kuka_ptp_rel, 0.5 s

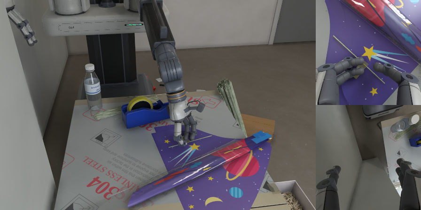R joints 11 108 181 0 -108 -90, 611 -281 324, 0 0 -100, 19 98 0, 126, tips 0 -75 146, 12 74 147, -12 74 147. L joints 2 77 254 -12 -59 149, 784 243 9, 31 20 -93, 81 -56 16, 18, tips 0 19 130, 12 -17 131, -12 -16 131. Torso joints 373. Camera 1495 50 626, -83 11 -54, 14 99 0

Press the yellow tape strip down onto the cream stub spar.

L: PTP_REL {A1 -0.34, A2 2.61, A3 -13.0, A4 0.19, A5 -2.61, A6 -0.25}
L: GRIP(19.0)
L: SET_middle({middle_x 0.0, middle_y 2.4, middle_z -2.8})
